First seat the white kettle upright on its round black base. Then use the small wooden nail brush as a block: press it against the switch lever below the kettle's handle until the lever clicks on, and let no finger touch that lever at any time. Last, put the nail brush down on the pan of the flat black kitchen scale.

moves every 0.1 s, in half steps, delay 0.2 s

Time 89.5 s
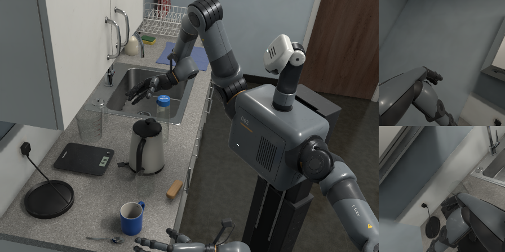C538 R467708563447527420432542560096t517487622i529606624m506607625r482607621e521614543 L496720408424527559565535568096t517513622i529394624m506393625r482393621e631698384

hold
Rt500499499i500502499
Rt500492497i501509496m500505498r500502499
Rt500484492i502517490m500513493r499509495
Rt500480488i502521485m500519487r498516490
Rt500483487i502517487m500518486r498517488
Ri501511490
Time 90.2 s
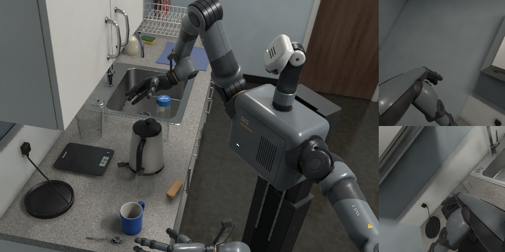C538 R467708563446527420432542560096t517480619i530612621m506612623r482609620e521614543 L496720408424527559565535568096t517513622i529394624m506393625r482393621e632698384

Ri501505494m500507494r499508493
Rr499506495
hold
L500498500
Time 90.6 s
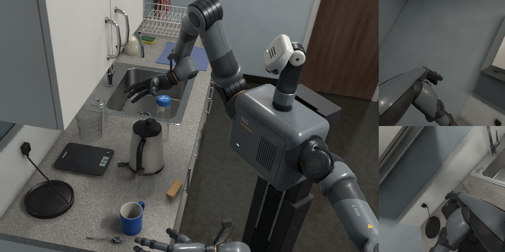C538 R467708563446527420432542560096t517464607i532630607m506630609r480626608e521614543 L496720408424527559565535568096t517513622i529394624m506393625r482393621e632698384

Rr500501499 L500494500
Re491492512 L500490500e500490500
R500502500e485488523 L500484500e500482500
Re481486527 L500480500e500478500
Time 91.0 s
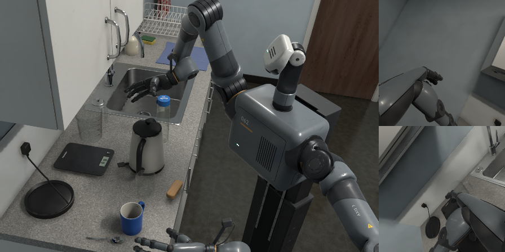C538 R467708563446527420432542560096t517464607i532630606m506631607r480630604e521614543 L496719408424527559565535568096t517513622i529394624m506393625r482393621e632698384

Re479486527 L500476502e500476500
Re478484531 L500470502e500470500
Re476484535 L500466500e500466500
Re476484537 L500464500e500464500
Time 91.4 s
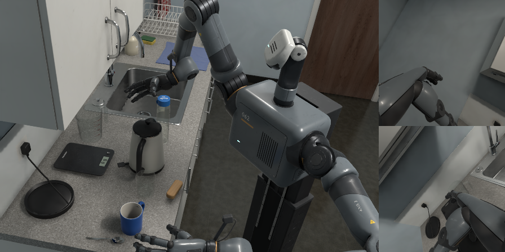C538 R467708563446527420432542560096t517464607i532630606m506631607r480631604e517611548 L496715408424527559565535568096t517513622i529394624m506393625r482393621e632693384

Re476484539 L500462500e500462500
Re476486541 L500458500e500460500
Re476488541 L500458500e500458500
Re478488541 L500458502e500458500
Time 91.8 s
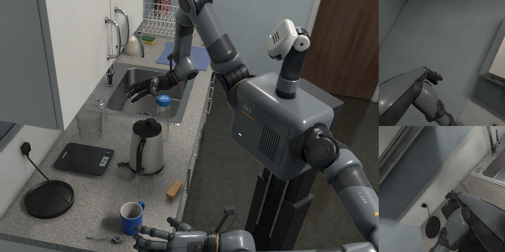C538 R467708563447527420432542560096t517464607i532630606m506631607r480631604e512608556 L496707408424527559565535568096t517513622i529394624m506393625r482393621e632685384

Re480490539 L500458500e500458500
R502500500e482492537 L500458500e500460500
Re484492537 L500458500e502460500
Re486492539 L502460500e500460500
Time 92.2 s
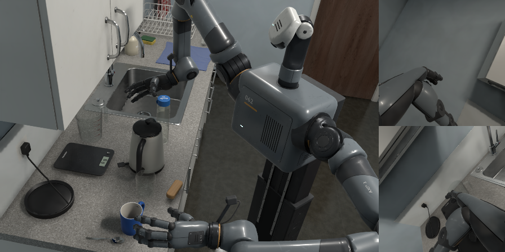C538 R467709563447527420432542560096t517464607i532630606m506631607r480631604e507605565 L496697408424527559565535567096t517513622i529394624m506393625r482393621e631676384

Re488494539 L502462500e500460500
R500498502e490494537 L500466500e500464500
Re494496530 L500472500e498468500
Re495496524 L500474500e500472500
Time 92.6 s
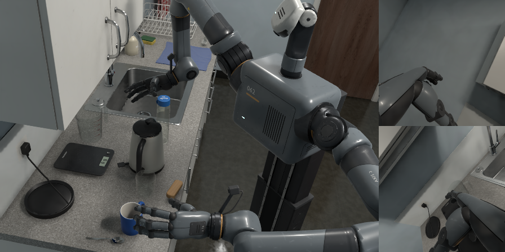C538 R467709563447527420432542560096t517464607i532630606m506631607r480631604e504604574 L496688408424527559565535568096t517513622i529394624m506393625r482393621e632667384

Re497498518 L500478500e500478500
R502498500 L500484500e500484500
L500488500
L500492500
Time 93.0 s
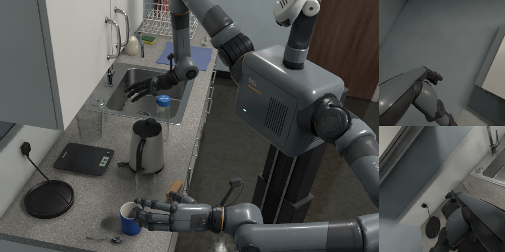C538 R467708563447527420432542560096t517464607i532630606m506631607r480631604e503603580 L496683408424527559565535568096t517513622i529394623m506393625r482393621e632661384

hold
hold
hold
R497496512500502500500
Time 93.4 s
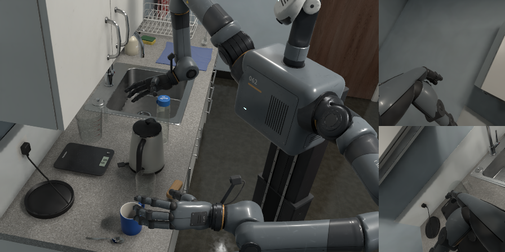C538 R467708563446527420432542560096t517464607i532630606m506631607r480631604e503603581 L496681408424527559565535568096t517513622i529394623m506393625r482393621e632660384

R494492530502504500500
R491488557502508500500
R486486579502512500500
R481482599504514500500
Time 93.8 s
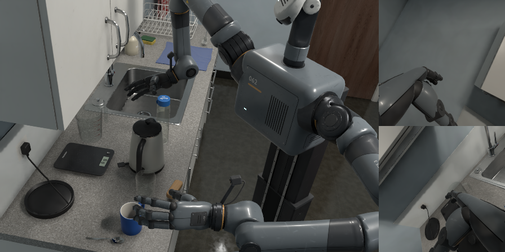C538 R466708566445528421433542561096t517464607i532630606m506631607r480631604e503602580 L496681408424527559565535568096t517513622i529394623m506393625r482393621e632660384

R480478611506516500500
R478476615506520502500 L500500500
R478476617506522504500
R478474615506526504500
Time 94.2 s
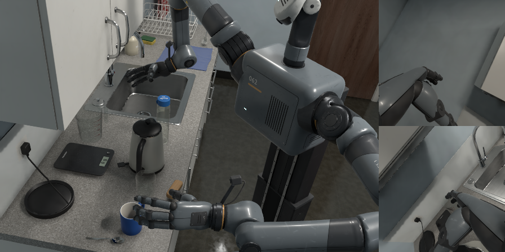C538 R462704587438530428439540569096t517464607i532630606m506631607r480631604e502601578 L496681408424527559565535568096t517513622i529394623m506393625r482393621e632660384

R480470615508530506500e505500510
R480468613512534509500
R480468609512536509500
R481470597510536509500
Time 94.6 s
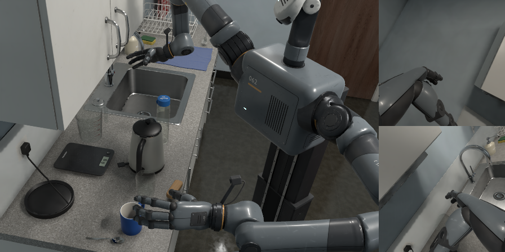C538 R457698613425531442452535581096t517464607i532630606m506631607r480631604e502602580 L496681408424527559565535568096t517513622i529394623m506393625r482393621e632659384

R482474581510530507500
R487482557506522506500
R492490536504516504500
R497496518
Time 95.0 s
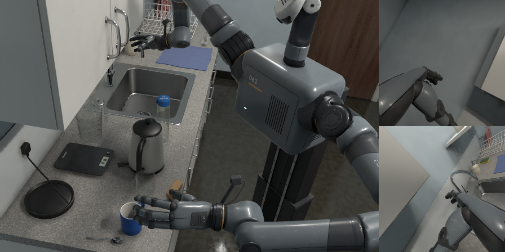C538 R452691635411530464471525592096t517464607i532630606m506631607r479631604e503602581 L496681408424527559565535567096t517513622i529394623m506393625r482393621e631659384

hold
hold
hold
hold
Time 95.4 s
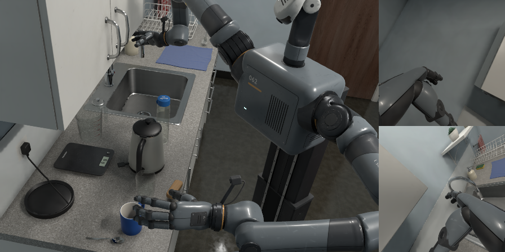C538 R451690641409529471477523595096t517464607i532630606m506631607r479631604e502603581 L496681408424527559565535568096t517513622i529394623m506393625r482393621e631659384

Re483508487
Re463520472
Re454528466
Re454534464
Re454538462
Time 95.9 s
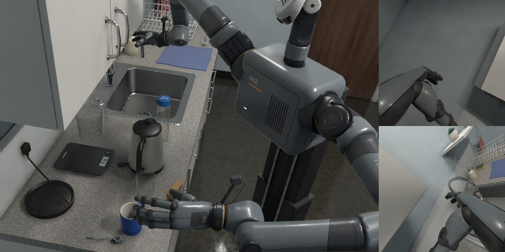C538 R451690641409529471477523595096t517464607i532630606m506631607r479631604e499605578 L496681408424527559565535567096t517513622i529394623m506393625r482393621e631659384

R502500500e454544462
Re456550462
Re458556460
Re460562458
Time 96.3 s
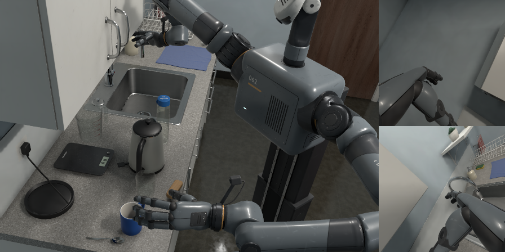C538 R451690641409529471477523595096t517464607i532630606m506631607r479631604e488613570 L496681408424527559565535568096t517513622i529394623m506393625r482393621e631659384

Re464566460
R500502500e468574462
Re474576463
Re480580465
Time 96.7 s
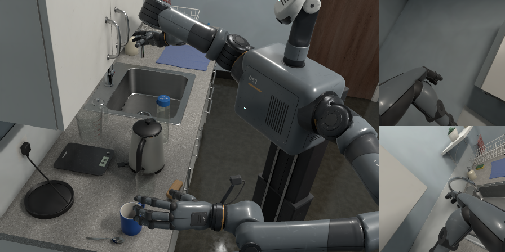C538 R451690641409529471477523595096t517464607i532630606m506631607r479631604e480627561 L496681408424527559565535568096t517513622i529394623m506393625r482393621e632659384

Re484586467
Re490590464
R502500500e498588470
Re507592476
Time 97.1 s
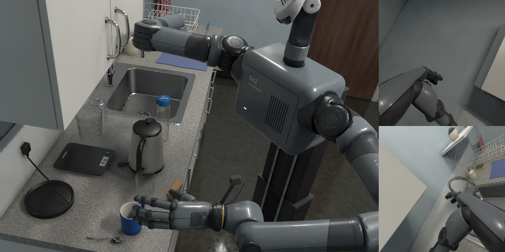C538 R451690641409529471477523595096t517464607i532630606m506631607r480631604e475645553 L496681408424527559565535568096t517513622i529394623m506393625r482393621e631659384

R500498502e513592477
R502500502500502502500e521594481
Re529592484
Re536592490
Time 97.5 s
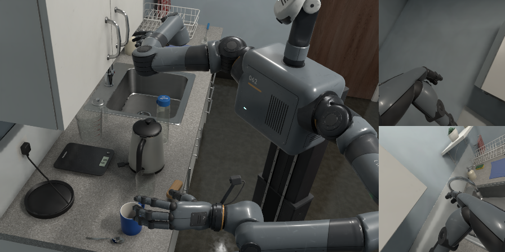C538 R451690641409529471477523595096t517464607i532630606m506631607r479631604e476665547 L496681408424527559565535568096t517513622i529394623m506393625r482393621e631660384

Re542588496
Re550586499
Re556582505
R500500502e561578509
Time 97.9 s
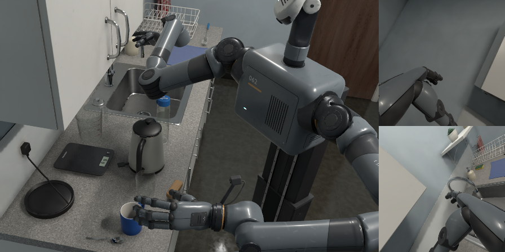C538 R451690641409529471478523595096t517464607i532630606m506631607r479631604e484685545 L496681408424527559565535568096t517513622i529394623m506393625r482393621e631660384

Re559564513
hold
R502500500
hold
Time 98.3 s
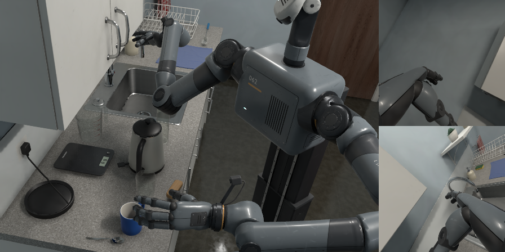C538 R451690641409529471478523595096t517464607i532630606m506631607r479631604e497702547 L496681408424527559565535568096t517513622i529394623m506393625r482393621e631659384

hold
hold
Re516516505
Re543538514
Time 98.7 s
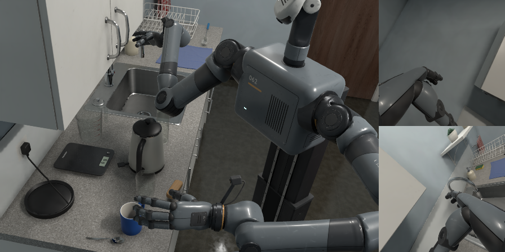C538 R451690641408528471478523595096t517464607i532630606m506631607r479631604e498703547 L496681408424527559565535568096t517513622i529394623m506393625r482393621e631659384

R502498502e563548521
Re571546524
Re573542526
Re576538528
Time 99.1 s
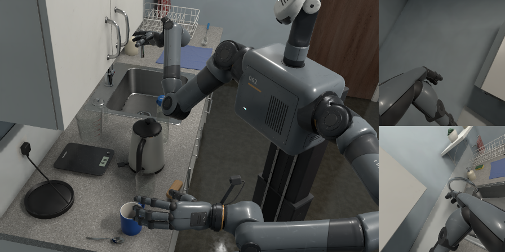C538 R451690641409529471478523595096t517464607i532630606m506631607r479631604e506710550 L496681408424527559565535568096t517513622i529394623m506393625r482393621e631659384

Re576532532
Re578526534
Re578518536
Re557510527
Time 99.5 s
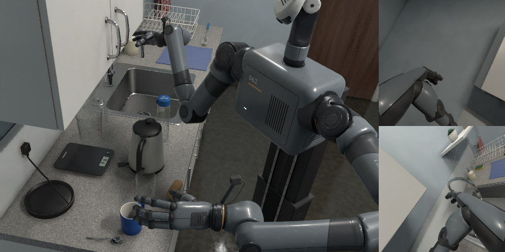C538 R451690641409529471478523595096t517464607i532630606m506631607r479631604e522718556 L496681408424527559565535567096t517513622i529394623m506393625r482393621e631659384

hold
hold
hold
R500502494504494498500
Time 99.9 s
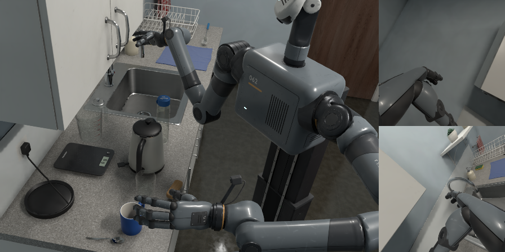C538 R451690641408528471478524595096t517464607i532630606m506631607r479631604e534720562 L496681408424527559565535567096t517513622i529394623m506393625r482393621e631659384

R504502492506488494500
R507506488507478488500
R511510481509468484500
R513512475513460481500
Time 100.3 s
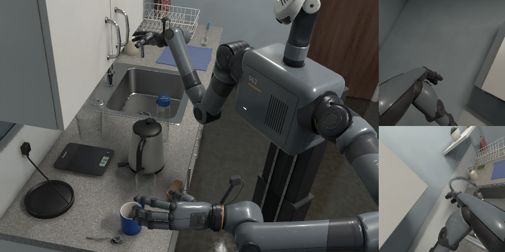C538 R451690639410531468474522594096t517464607i532630606m506631607r479631604e535720563 L496681408424527559565535568096t517513622i529394623m506393625r482393621e631659384

R513512471515456477500
R512514467515454475500
R512514467515452475500
R512514467515452477500
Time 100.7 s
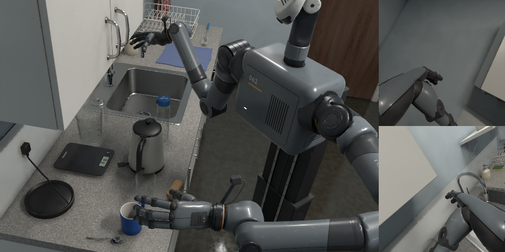C538 R454694634428547449451519585096t517464607i532630606m506631607r479631604e541718573 L496681408424527559565535567096t517513622i529394623m506393625r482393621e631659384

R512514465517454477500
R510520455521462475500
R507526446525470475500
R505532432531482476500
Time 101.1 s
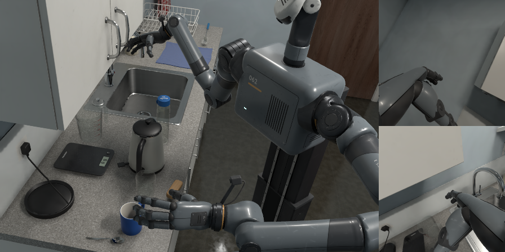C538 R458698625459564435427520566096t517464607i532630606m506631607r479631604e545713584 L496681408424527559565535567096t517513622i529394623m506393625r482393621e631659384

R502540420539494478500
R501546408545504478500
R499548402547508478500
R499550402547508480500
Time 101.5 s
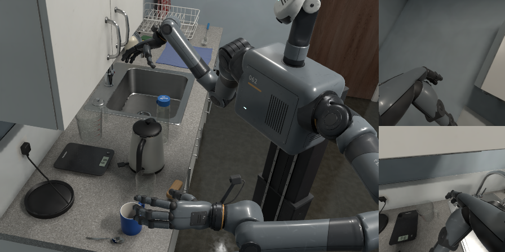C538 R460706612482584449422519560096t517464607i532630606m506631607r479631604e551714584 L496681408424527559565535567096t517513622i529394623m506393625r482393621e631659384

R499552404545506482500
R503552412539502484500
R510550419531498486500
R517546431520490493500
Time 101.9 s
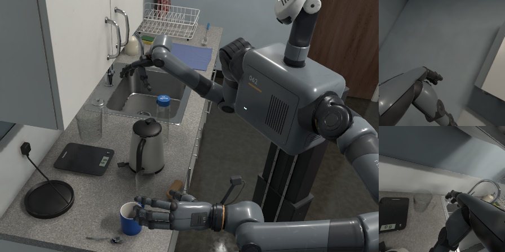C538 R461717591493598483429507570096t517464607i532630606m506631607r479631604e558716578 L496681408424527559565535568096t517513622i529394623m506393625r482393621e632659384

R525542441510484495500e540494500
R529538448504480498500e547478526
R532538450500478500500e552472529
R534540452498478500500e553476515
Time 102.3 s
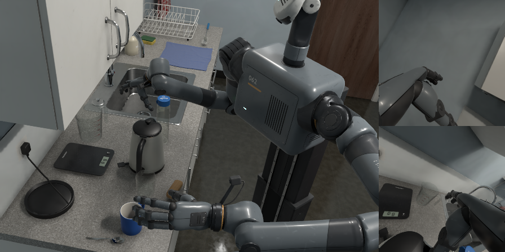C538 R464727576500600501425499566096t517464607i532630606m506631607r479631604e564716577 L496681408424527559565535568096t517513622i529394623m506393625r482393621e631660384

R532540454498478498500
R528534459498480500500
R524528463498482500500
R517520473498488500500e521484511
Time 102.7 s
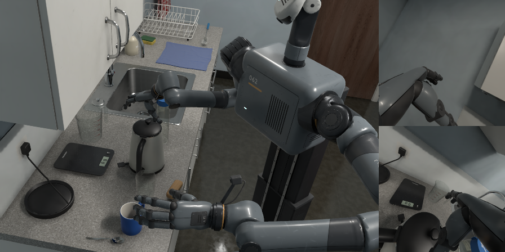C538 R472736565500600502415499553096t517464607i532630606m506631607r479631604e575711581 L496681408424527559565535567096t517513622i529394623m506393625r482393621e631659384

R511512485498492500500e507484518
R506506496e503490514
hold
hold
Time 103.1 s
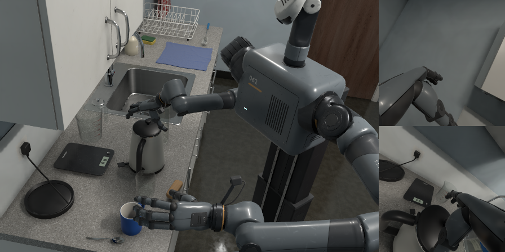C538 R476741559500600501410499544096t517464607i532630606m506631607r479631604e581707583 L496681407424527559565535568096t517513622i529394623m506393625r482393621e631659384

hold
R498506498
R496514498
R496522500
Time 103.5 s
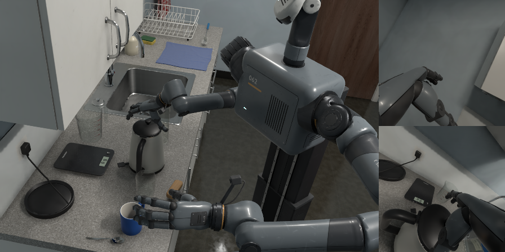C538 R476741559500600501410500543096t517464607i532630606m506631607r479631604e581707584 L496681408424527559565535568096t517513622i529394623m506393625r482393621e631659384

R494526502
R494524500498502498500
R496516498
R498508500500500500500
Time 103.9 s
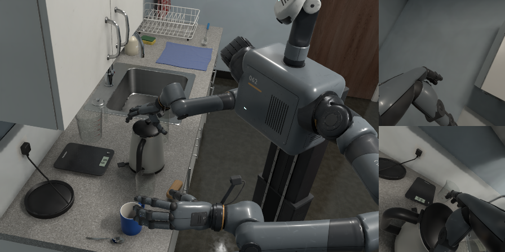C538 R475745559500600501410500543096t517464607i532630606m506631607r479631604e580707583 L496681408424527559565535568096t517513622i529394623m506393625r482393621e632659384

hold
hold
Rt500503502i500497503m500497503r500497503
R500500500t500505504i499495505m500495505r501495505
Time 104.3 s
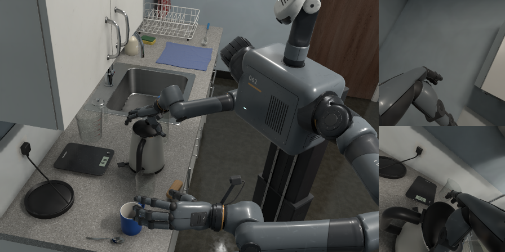C538 R474748558501600500410501544096t517464607i532630606m506631607r479631604e580708582 L496681408424527559565535568096t517513622i529394623m506393625r482393621e631659384

Rm500495505r501495505
Rt500501501i499495504m500494504r501494505
Rt500499499i499494504m500494504r501494505
Ri499495504m500494504r501493504
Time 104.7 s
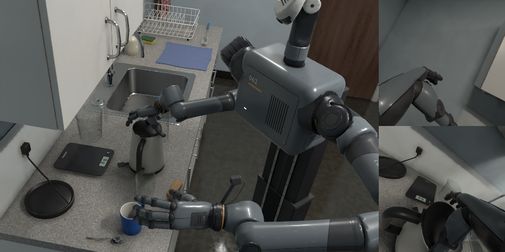C538 R474748558500600500410500544096t517467609i531625611m506627612r480626609e580708582 L496681408424527559565535568096t517513622i529394623m506393625r482393621e631659384

Ri499496504m500495504r501494504
Ri500496503m500495503r501494504
Ri499494504m500495504
Ri499493504m500495503r501495503
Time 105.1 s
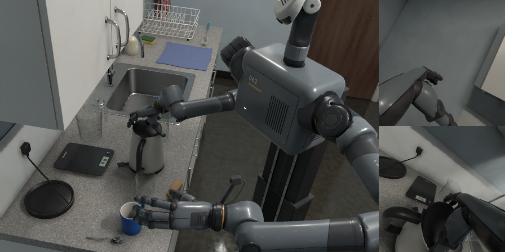C538 R474748559501600500410501544096t516465608i531620615m506620617r481618614e580708582 L496681408424527559565535568096t517513622i529394623m506393625r482393621e631659384

Rm500495503r501495503
Ri499495503m500495503r501495503
Ri500496503m500495503r500495503
Ri500501500m500496503r500495503
